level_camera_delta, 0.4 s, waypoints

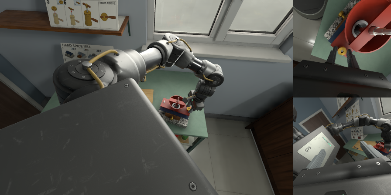R 321 226 -3, -79 7 61, 59 36 72, 110. L 266 696 421, -10 99 4, -12 -5 99, 31. Head 60 54. Camera 827, 0 81 59, 100 0 0

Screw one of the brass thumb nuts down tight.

R500500500500500500500 L500501500496532501491
